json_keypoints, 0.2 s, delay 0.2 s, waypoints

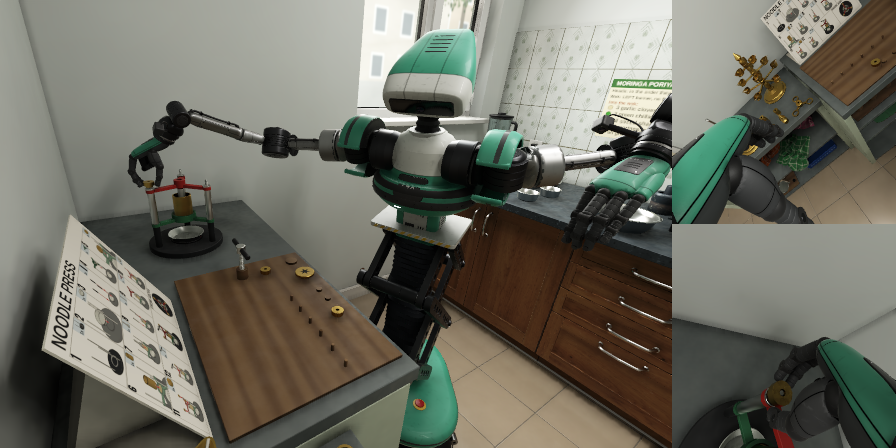R 517 -653 234, -1 -1 -100, 63 -78 0, 30, tips 14 24 124, 24 69 125, 6 69 125, -10 43 56, -22 42 51. L 322 411 322, 1 0 -100, -87 50 -1, 96, tips 15 12 123, 21 -106 124, 4 -106 125, -13 -107 122, -28 -104 102. Base. Camera 1003 339 539, -77 -51 -39, -57 82 5
{"right": {"points": [517.7, -652.2, 354.2, 501.5, -633.5, 234.2, 532.7, -672.2, 234.2], "thumb": [14.1, 24.4, 124.4], "index": [24.1, 69.4, 125.3], "middle": [5.5, 69.0, 125.1], "ring": [-10.0, 42.8, 56.1], "little": [-21.7, 41.9, 51.2]}, "left": {"points": [320.6, 411.4, 441.6, 271.2, 440.1, 321.1, 371.8, 382.3, 322.0], "thumb": [15.1, 12.0, 123.1], "index": [21.1, -105.7, 124.2], "middle": [4.0, -106.2, 125.3], "ring": [-12.5, -106.9, 121.5], "little": [-28.1, -104.4, 102.2]}, "base": [0.0, 0.0, 0.000]}

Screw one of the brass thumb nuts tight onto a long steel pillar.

{"right": {"points": [517.8, -653.8, 355.5, 496.3, -652.8, 235.5, 538.7, -654.3, 235.4], "thumb": [15.1, 29.1, 124.4], "index": [24.1, 65.7, 125.3], "middle": [6.6, 65.7, 125.1], "ring": [-9.9, 39.9, 66.1], "little": [-20.9, 38.8, 59.7]}, "left": {"points": [321.5, 412.0, 441.6, 272.1, 440.2, 321.1, 373.0, 383.0, 322.1]}, "base": [0.2, -0.2, 0.001]}
